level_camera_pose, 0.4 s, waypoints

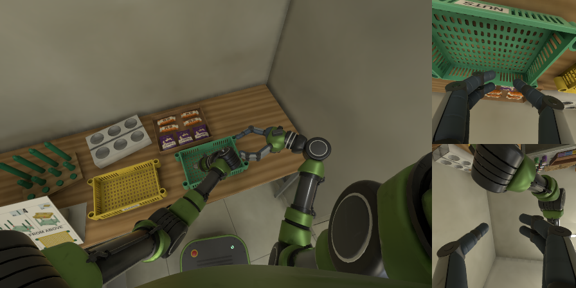R 87 579 335, -98 15 -13, 13 0 -99, 52, tips 0 -35 146, 12 34 147, -12 34 147. L -61 878 412, -20 86 47, -92 0 -39, 29, tips 0 24 145, 12 -22 146, -12 -22 146. Base. Camera 1010, 0 86 50, 100 0 0
R522645334402515487513500401052t500500500i500500500m500500500 L485719353480586547408500461029t500500500i500500500m500500500 B500500500

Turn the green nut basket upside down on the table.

Rt500500499 L485719353480586547408500461030 B533404474
